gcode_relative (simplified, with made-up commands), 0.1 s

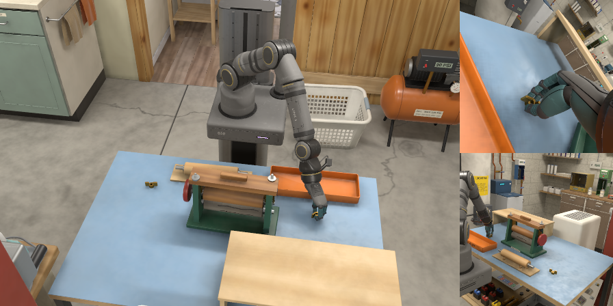R 489 322 874, 0 0 -100, 92 40 0, 10, tips 13 26 105, 20 48 106, 6 50 105. Base. Camera 1471 199 2024, -72 -12 -68, -16 99 0

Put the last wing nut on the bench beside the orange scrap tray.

G91 G1 X0.0 Y0.0 Z0.0 A0.0 B0.0 C0.0 S0.0
M100 (thumb) -0.4 -3.2 1.1
M100 (index) 0.8 2.1 1.0
M100 (middle) 0.1 1.7 0.7
